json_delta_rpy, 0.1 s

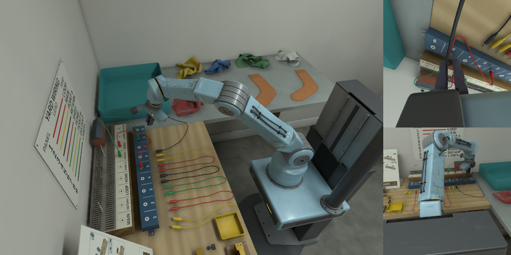R 641 -280 119, 32 -6 -95, -56 79 -24, 10. Base. Camera 620 565 865, -15 -71 -69, -98 20 0

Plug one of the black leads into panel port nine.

{"arm": {"position": {"x": 5.9, "y": -4.1, "z": 7.7}, "rotation": {"roll": -3.0, "pitch": 2.3, "yaw": 9.2}, "grip": 0.00}}
